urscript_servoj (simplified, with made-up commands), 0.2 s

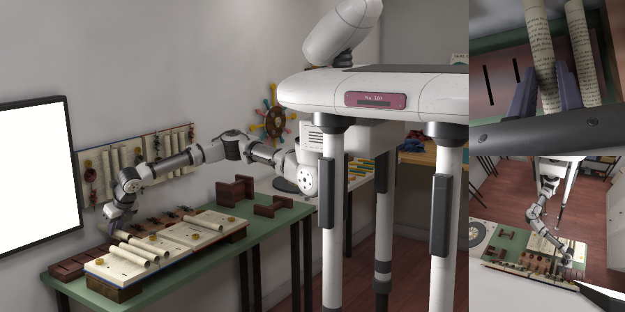R joints 15 97 -103 82 69 -67 -105, 884 249 88, 50 0 -87, 0 -100 0, 22. Torso joints 549. Base. Camera -456 1153 723, 64 -73 -25, -76 -65 -5
servoj([0.2621, 1.6920, -1.7971, 1.4372, 1.2090, -1.1781, -1.8400])
rq_move(203)
set_torso([0.549])
set_base([0.000, 0.000, 0.0000])

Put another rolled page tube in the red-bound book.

servoj([0.3288, 1.7618, -1.7570, 1.5461, 1.2550, -1.2213, -1.8225])
rq_move(208)
set_torso([0.550])
set_base([0.000, 0.000, 0.0003])
